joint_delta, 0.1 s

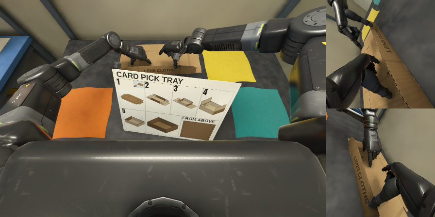R joints 92 26 -118 83 75 -17 25, 567 -26 73, 12 13 -98, 66 73 17, 74, tips 16 -14 123, 16 106 124, 6 43 74, -10 41 66, -21 39 60. L joints 64 30 -73 62 98 -49 -77, 599 134 14, 32 1 -95, -5 100 -1, 70, tips 15 12 123, 15 -102 125, 6 -44 75, -10 -40 66, -22 -39 60. Torso joints 327. Base. Head 0 66. Camera 59 0 574, 39 0 -92, 0 -100 0

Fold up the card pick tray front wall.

R506483479471563520449496t498503501i500500500m500500499r500500500l500500500 L493497499491502500493485t507489503i502510502m500500500r500499500l500500500 B500500500
